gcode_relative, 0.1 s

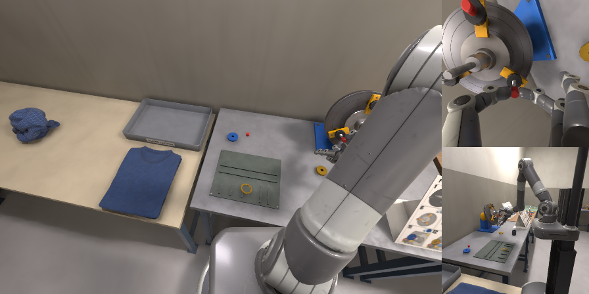R 513 -338 1057, 88 -19 -44, -27 57 -78, 11, tips 0 -19 157, 30 95 177, 0 15 159, -30 105 172. Base. Head 0 54. Camera 13 156 1694, 59 0 -81, 0 -100 0

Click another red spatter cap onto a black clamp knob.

G91 G1 X2.8 Y-0.8 Z-1.4 A0.0 B0.0 C0.0 S0.0
